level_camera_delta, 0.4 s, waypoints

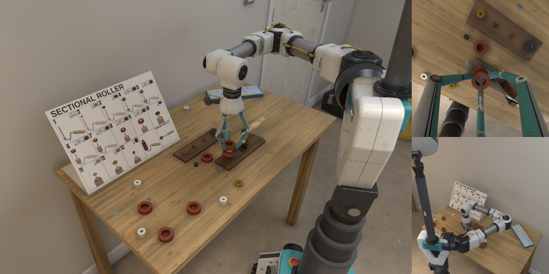R 89 687 886, 1 100 0, 67 0 74, 40, tips 0 -25 198, 23 14 199, -23 14 199. Base. Camera 1555, 0 59 80, 100 -1 0

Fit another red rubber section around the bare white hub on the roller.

R500513500500500500485t500505499i492495498m508495498 B500500500
